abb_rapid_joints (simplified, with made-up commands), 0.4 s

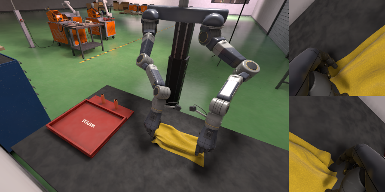R joints -25 60 -47 25 19 -60 51, 602 114 42, -18 0 -98, 98 -1 -18, 39, tips 15 9 124, 15 84 126, 6 44 74, -10 40 66, -22 39 60. L joints 54 66 -97 63 64 -48 16, 580 350 49, -18 0 -98, -98 1 18, 39, tips 15 -9 124, 15 -84 125, 6 -43 74, -10 -40 66, -21 -39 60. Torso joints 651. Base. Camera 1064 283 654, -71 -37 -59, -48 88 3
T_ROB_R: MoveAbsJ [-25.0,60.4,-46.6,25.2,19.1,-60.5,51.3], v10, fine, tool0;
T_ROB_R: g_MoveTo 39.5;
T_ROB_R: Set_thumb [15.0,9.4,124.4];
T_ROB_R: Set_index [15.0,84.0,125.7];
T_ROB_R: Set_middle [5.7,43.7,74.3];
T_ROB_R: Set_ring [-9.5,40.1,66.2];
T_ROB_R: Set_little [-21.7,39.0,59.6];
T_ROB_L: MoveAbsJ [54.4,66.4,-96.8,63.0,63.8,-47.8,16.1], v10, fine, tool0;
T_ROB_L: g_MoveTo 39.3;
T_ROB_L: Set_thumb [14.7,-9.4,124.2];
T_ROB_L: Set_index [15.0,-84.1,125.2];
T_ROB_L: Set_middle [6.4,-43.2,73.8];
T_ROB_L: Set_ring [-9.8,-40.0,66.0];
T_ROB_L: Set_little [-21.0,-38.8,59.7];
Set_torso [650.5];
Set_base [0.0,0.0,0.0];

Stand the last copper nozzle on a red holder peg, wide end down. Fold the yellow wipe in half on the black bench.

T_ROB_R: MoveAbsJ [-25.2,60.5,-46.1,23.5,19.8,-59.6,50.3], v20, fine, tool0;
T_ROB_R: Set_thumb [15.1,9.7,124.3];
T_ROB_R: Set_index [15.0,84.2,125.7];
T_ROB_R: Set_middle [5.7,43.7,74.4];
T_ROB_R: Set_ring [-9.6,40.3,65.4];
T_ROB_R: Set_little [-21.6,38.9,59.6];
T_ROB_L: MoveAbsJ [53.6,67.1,-98.3,63.5,64.2,-48.2,18.0], v30, fine, tool0;
T_ROB_L: g_MoveTo 39.4;
T_ROB_L: Set_thumb [14.9,-10.1,124.2];
T_ROB_L: Set_index [15.1,-83.9,125.1];
T_ROB_L: Set_middle [6.4,-43.2,73.9];
T_ROB_L: Set_little [-21.6,-38.7,59.7];
